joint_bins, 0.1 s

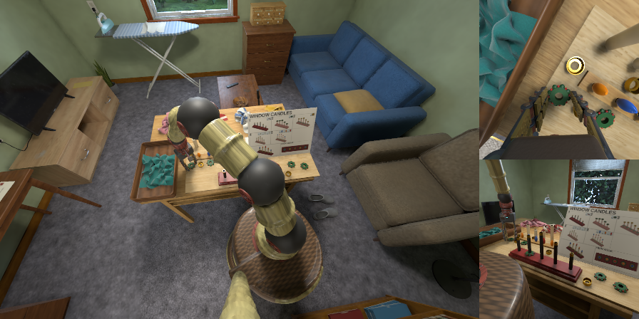R joints -19 34 31 78 0 37 4, 626 211 36, 0 0 -100, 26 -97 0, 51. Torso joints 249. Camera 40 164 925, 46 -24 -86, -45 -89 0

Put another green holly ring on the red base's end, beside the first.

128 126 128 129 128 129 128 80 128
